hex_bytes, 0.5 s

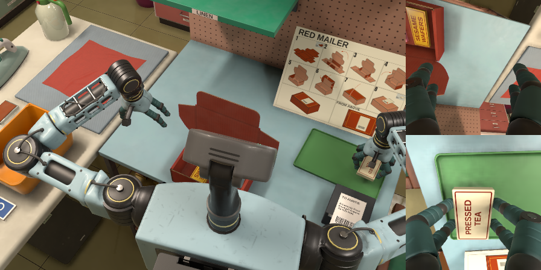R 497 1141 736, 0 100 0, -85 0 52, 51, tips 19 -34 131, 19 33 131, -19 33 131, -19 -34 131. L -207 961 820, 7 97 25, -96 0 27, 112, tips 19 66 131, 19 -67 131, -19 -66 131, -19 66 131. Base. Camera 2011, -3 79 61, 100 3 0

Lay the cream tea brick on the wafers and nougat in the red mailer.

8467FD75B800800800B0080081D7F68007D97F48007C27F58008307F78038017FD800800800000800800800800800800800800800800800800800800800
